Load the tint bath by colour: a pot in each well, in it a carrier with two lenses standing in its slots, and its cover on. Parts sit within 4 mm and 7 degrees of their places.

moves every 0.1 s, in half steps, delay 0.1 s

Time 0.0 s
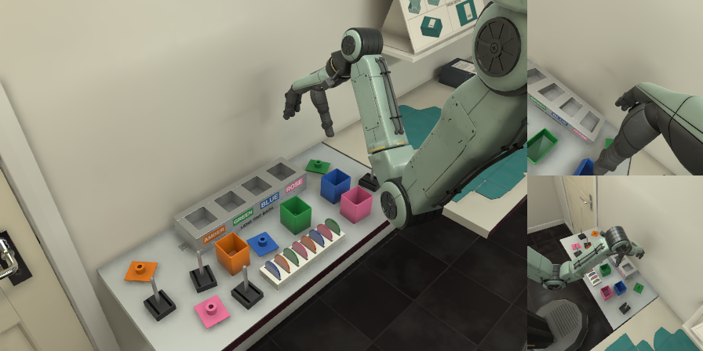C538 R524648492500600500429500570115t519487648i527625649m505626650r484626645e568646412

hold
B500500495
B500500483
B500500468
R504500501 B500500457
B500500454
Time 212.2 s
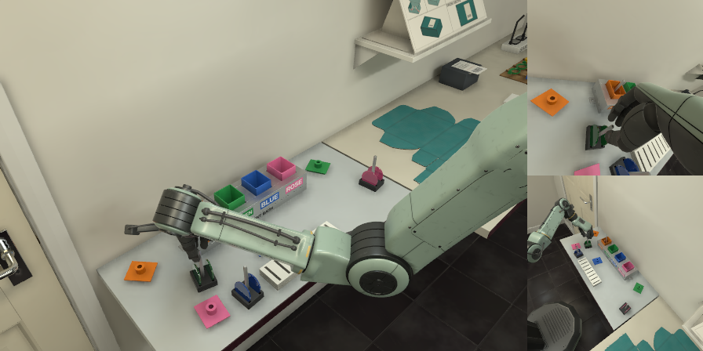C538 R457685416500600500506500600018t520538648i530575650m508575650r487549580e543640369

R501516501
hold
hold
hold
Rt500503500i500498500m500497500
Rt500504500i500496500m500496500
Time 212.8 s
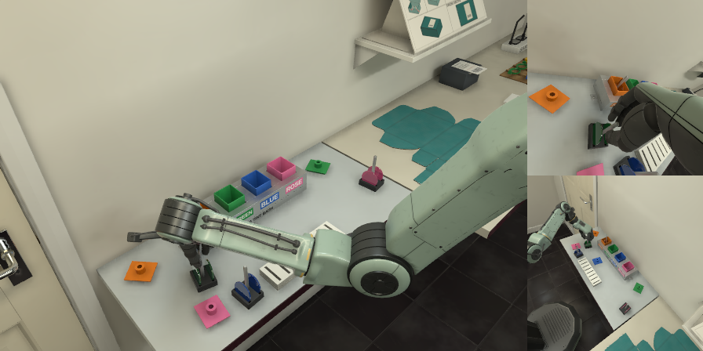C538 R457688417500600500506500600017t520538648i530574650m508575650r487549580e543640369

Rt500504500m500495500
Rt500504500i500496500m500495500
Rt500503500i500496500m500495500
Rt500504500i500496500m500495500
Rt500504500i500496500m500495500
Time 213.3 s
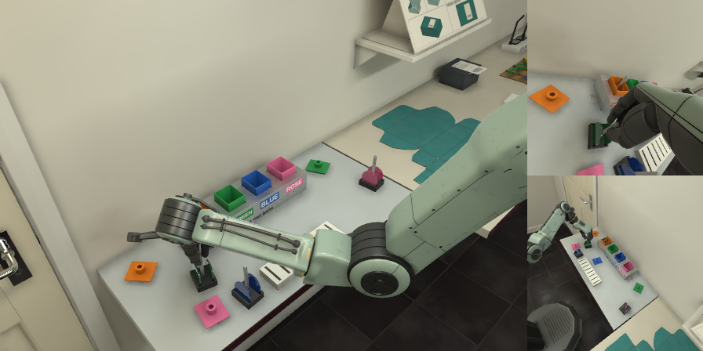C538 R457688417500600500506500600004t520544648i530568650m508566650r487549580e543640369

Rt500504500i500496500m500495500
Rt500499500i500495500
Rt500502499i500499499m500499499
Rt500504499r500500497
Rt500506498m500499499r500500496
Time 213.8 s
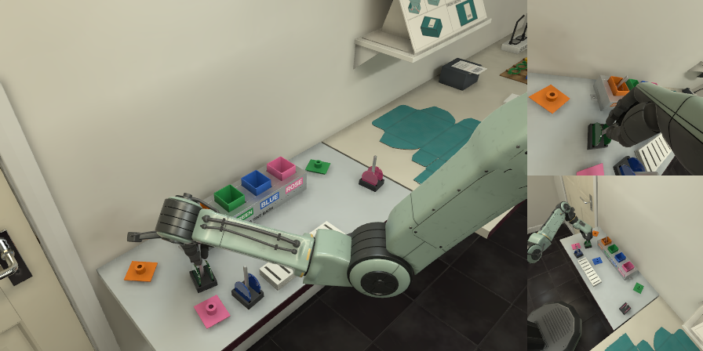C538 R457688417500600500506500600000t520546649i531565649m508564650r487549579e543640369

Rt500505499i500499500
Rt500503499r500501497
Ri499497499
Ri499498499
R501500501498500504500
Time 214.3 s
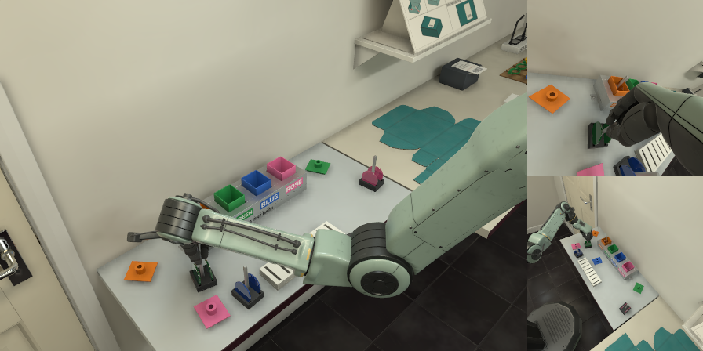C538 R457688417500600500506500600000t520547648i531565650m508563650r487550574e543640369

R508498503498500510500
R513496505497500514500
R514498506494500517500
R511496506493500513500
R506494503496500507500
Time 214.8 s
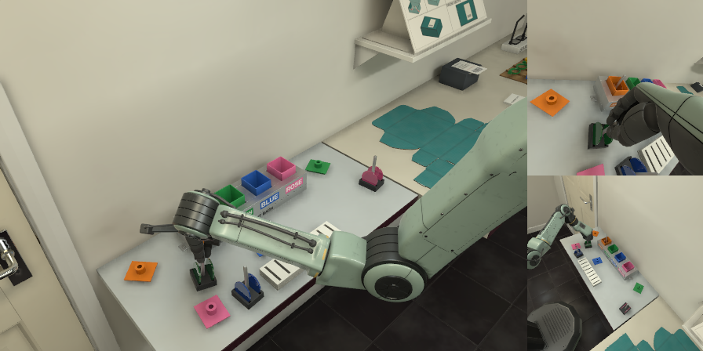C538 R459687418488599496506505600000t520547648i530566650m508563650r487550574e550644370

R501490501
R500486500
R500484500
R501484501
R503482503
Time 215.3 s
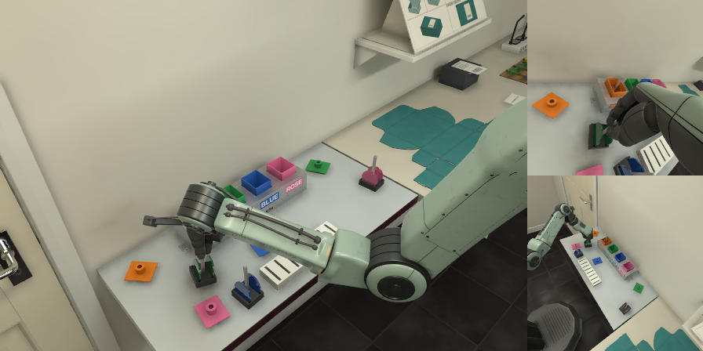C538 R459683418487599495506505600000t520547648i530566650m508563650r487550574e551644370

R504474507500498500500
R510464516
R515454527500496500500
R522448540499494499500
R528448553500492497500
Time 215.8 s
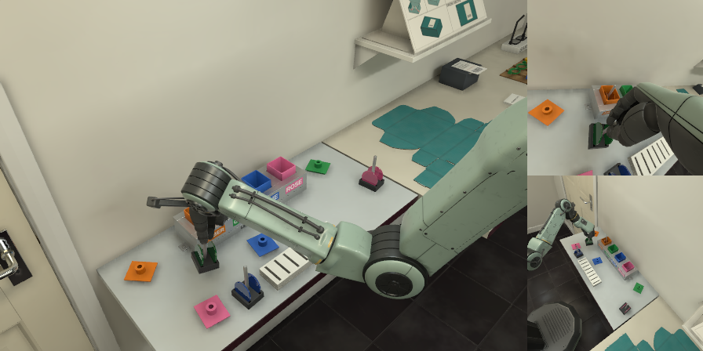C538 R462673424487599495503506600000t520547648i530566650m508563650r487550574e551643373

R531452564501488499500
R531458576501488499500
R528466584501488499500
R521472588501488499500
R513480589501488499500
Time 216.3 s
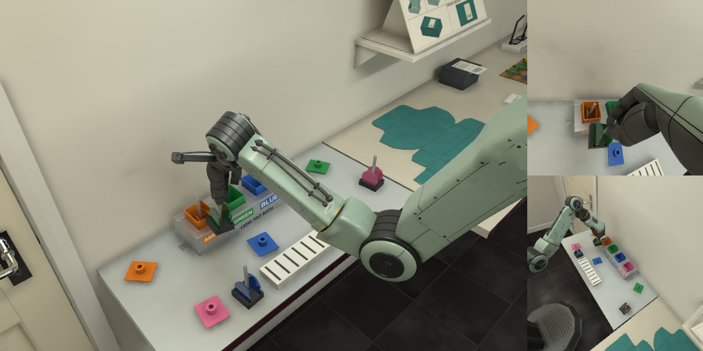C538 R470662445490599494492505600000t520547648i530566650m508563650r487550574e551642382

R508488589501488499500
R504496585501490499500
R500502575501492499500
R497504561501492499500
R498506544503494500500
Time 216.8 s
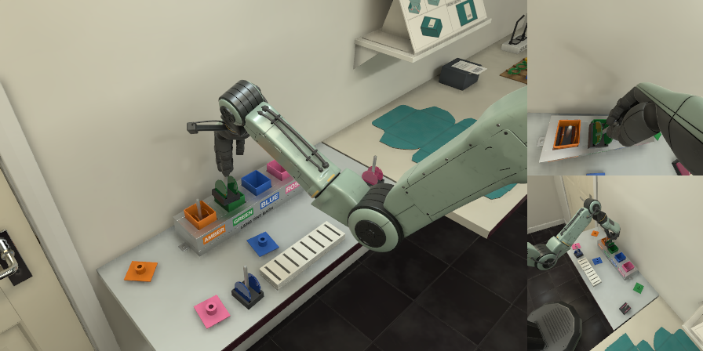C538 R471661467492599493482505598000t520547648i530566650m508563650r487550574e548637394

R499508528
R498506516
R498502507
R500502503
hold
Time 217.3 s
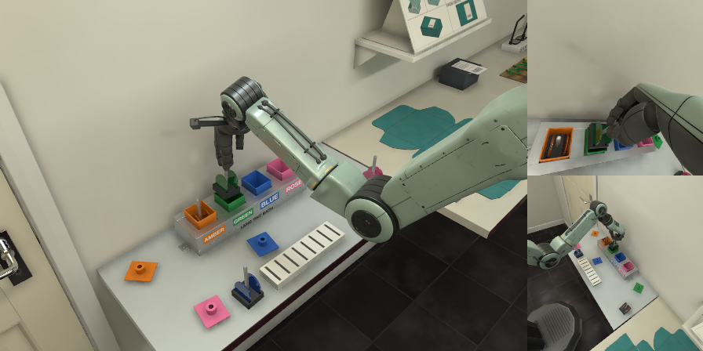C538 R471663472492600494481504598000t520547648i530566650m508563650r487550574e548636396

hold
hold
hold
R503500494507496502500
R506502489514494503500
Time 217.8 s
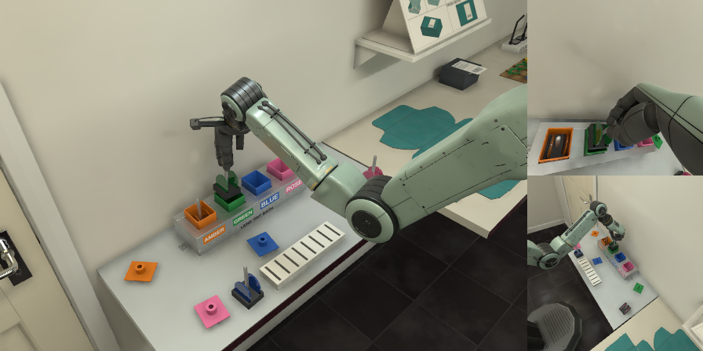C538 R471663471492600496480502598000t520547648i530566650m508563650r487550574e549637395

R509506489515498507500
R507510490511500509500
R503510494506500506500
R501506499503500503500
R506504500
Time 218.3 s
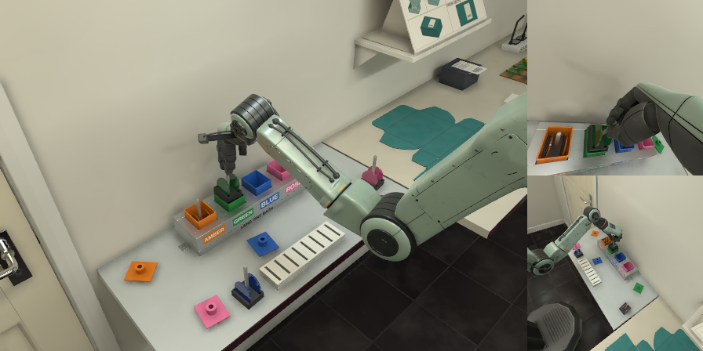C538 R472665470486599505479492597000t520547648i531566650m508563650r487550574e554641389

R510502499
R510500499
R510498499
R506500500501500499500
R500502500
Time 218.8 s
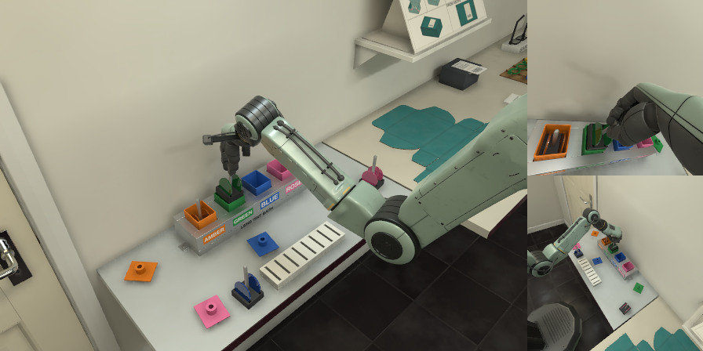C538 R474665470487599505479492597000t520547648i530566650m508563650r487550574e556642388

R496504501497500494500
R491504505493500490500
R487506507492500488500
R486506505492500488500
R491504503
